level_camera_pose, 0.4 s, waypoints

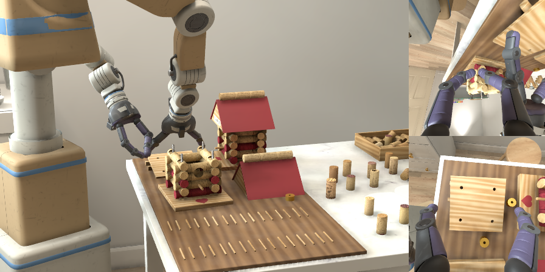R -90 593 1823, -13 85 50, 96 -1 27, 126, tips 0 -82 142, 0 81 142. L -169 562 1728, 46 77 -44, 70 -1 71, 4, tips 0 11 146, 0 -10 146. Base. Camera 658, 0 29 96, 100 1 0
R478648706487585550596499527126t500500500i500500500 L458641682546577456570499571004t500500500i500500500 B500500500

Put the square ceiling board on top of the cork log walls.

R478653706487585550596499526126
